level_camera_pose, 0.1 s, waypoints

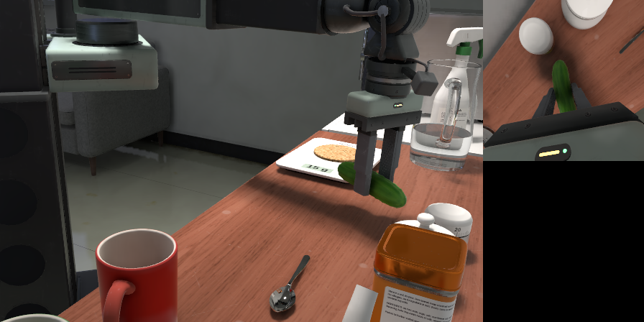R 214 281 683, -1 100 0, -86 0 -51, 38. Camera 1141, 1 34 94, 100 -3 0
R553570421499600500414500449038

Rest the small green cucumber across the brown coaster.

R553570439499600500414499449036
